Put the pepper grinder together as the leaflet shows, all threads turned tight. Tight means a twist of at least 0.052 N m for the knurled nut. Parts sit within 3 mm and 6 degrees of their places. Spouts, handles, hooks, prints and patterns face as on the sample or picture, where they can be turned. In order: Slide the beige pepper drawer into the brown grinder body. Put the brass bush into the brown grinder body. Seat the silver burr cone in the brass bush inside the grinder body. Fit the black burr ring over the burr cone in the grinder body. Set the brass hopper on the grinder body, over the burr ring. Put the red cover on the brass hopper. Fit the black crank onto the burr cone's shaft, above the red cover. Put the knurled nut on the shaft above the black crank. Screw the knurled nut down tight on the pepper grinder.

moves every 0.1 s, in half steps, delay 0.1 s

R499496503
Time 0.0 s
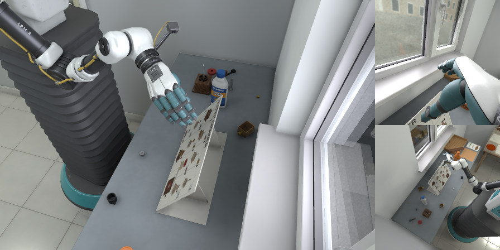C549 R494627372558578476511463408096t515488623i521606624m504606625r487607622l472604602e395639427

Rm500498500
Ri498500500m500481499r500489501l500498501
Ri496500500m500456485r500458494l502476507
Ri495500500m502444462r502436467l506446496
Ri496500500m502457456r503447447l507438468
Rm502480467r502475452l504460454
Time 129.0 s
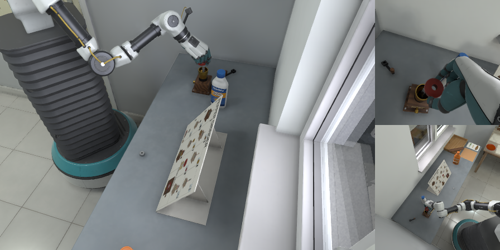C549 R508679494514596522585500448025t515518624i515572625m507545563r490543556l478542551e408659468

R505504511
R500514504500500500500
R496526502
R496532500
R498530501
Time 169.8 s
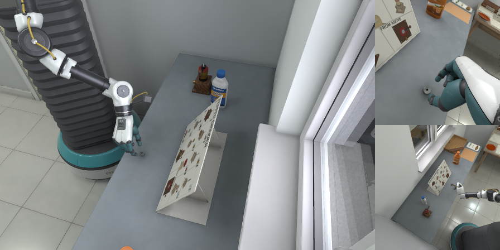C549 R445711400525597495479500402018t515523624i515570625m507543574r490540566l479539560e369624446

R511530501
R508522504
R504510502
hold
hold
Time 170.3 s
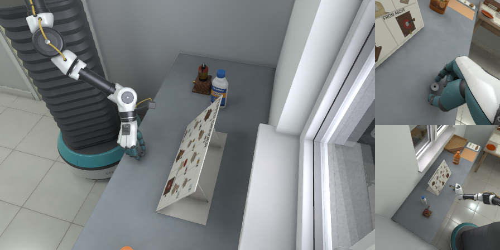C549 R447717400525597495479500402019t515523624i515570625m507543574r490540566l479539560e376628454

R500496500t500506500i500494500
Rt500513500i501488500
R500496500502500499500i501488500
Rt500502499i500498499
R498496501500500500500t501505498i501495498m500500499r500500498l500500499
Rt501509496i501491496m500500497r500500497l501500497
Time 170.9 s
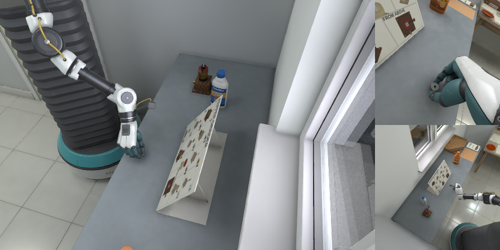C549 R447717400526596495479501402007t515531625i515562626m507543574r490540566l479539560e376628453

Rt501511497i501490497
Rm500500497r500500497
Rm500500497r500500497l501501497
Rm500500497
Rm500500497r500500497
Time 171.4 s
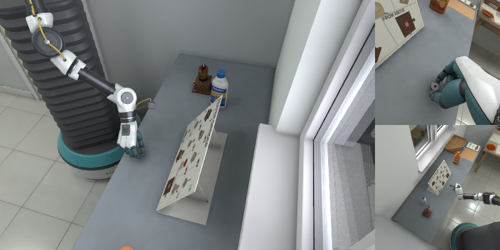C549 R447717400526597495479501402006t515532624i515562625m507544570r490540562l479539556e375628453

R498484501m500500497r500500497l500500498
R496464501
R495442509500496500500m500500497r500501497l500500498
R499430521500488500500
R511436537500478500500m500500497l500501499
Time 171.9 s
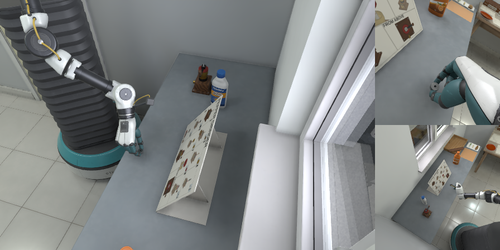C549 R446711401526597495480500402006t515532624i515562625m507544566r490540559l479540553e370625448

R534454549500468500500
R549470555500464500500m500501498r499501499l500501499
R556474558500462500500
R553474557500460500500
R552472559500460500500r500502499l500501499
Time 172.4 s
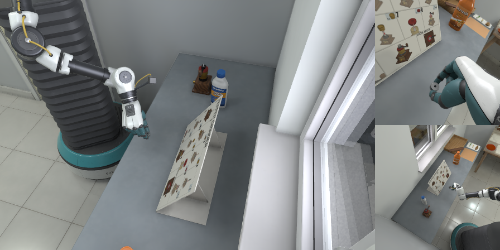C549 R455700413526597502507500400006t515532624i515562625m507545563r490541557l478541551e366621442

R551470561500462500500
R551466567500462500500
R547464572500462500500
R548458579500460500500
R543454583500462500500
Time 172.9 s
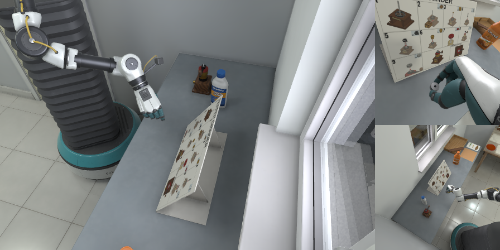C549 R468692429523597511542500409006t515532624i515562625m507545563r490543556l478542550e368622444

R538450590500462500500
R538450593502462499500
R539454594501462502500
R544460590501462502500
R549468587500462500500
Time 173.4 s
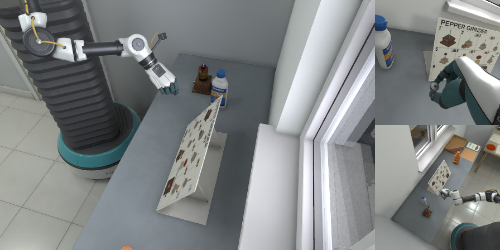C549 R477682450519597518568500426006t515532624i515562625m507545563r490543556l478542550e372626449

R552476578500462500500
R555482576500460500500
R557486572500460500500
R558490569500462500500
R559490568502462499500
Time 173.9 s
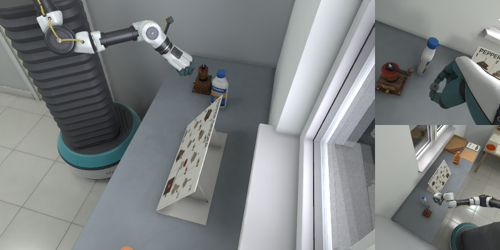C549 R492675473510597523590501457006t515532624i515562625m507545563r490543556l478542550e384631462

R559492568502460499500
R555494566500462500500
R551498561499466498500
R539508548499474498500
R519522531499484498500
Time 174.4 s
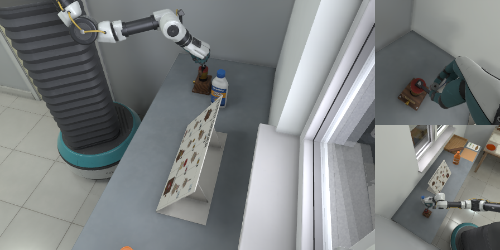C549 R507675490502597526599501490006t515532624i515562625m507545563r490543556l478542550e401629477

R507522515
hold
hold
R496496501500500500500
hold
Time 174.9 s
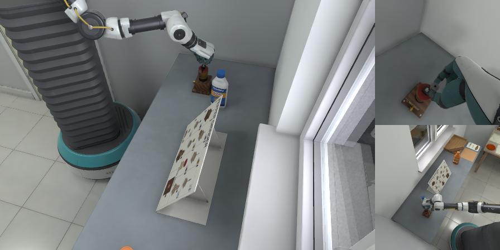C549 R510679495500597526600500497006t515532624i515562625m507545563r490543556l478542550e405627481

hold
R497492505502500499500
R495490509504500499500
R494494512
R493500511503500500500
R495504509
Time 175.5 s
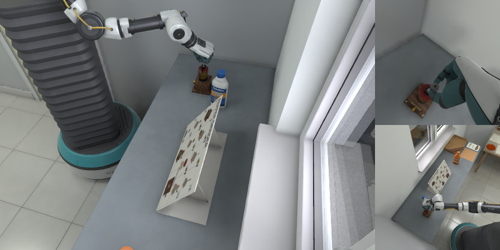C549 R510678496500596527600500497006t515532624i515562625m507545563r490543556l478542550e405628481

R495504507502500499500
R497504502
R498506501
R500506500
R498506501
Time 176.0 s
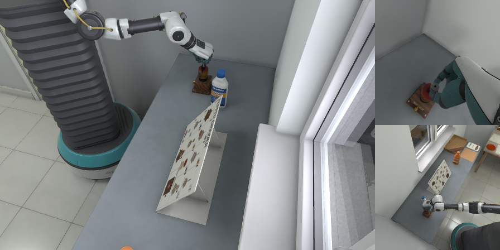C549 R509680497501596529600500497006t515532624i515562625m507545563r490543556l478542550e404628482

R498506501
R497506502
R497504502
hold
hold
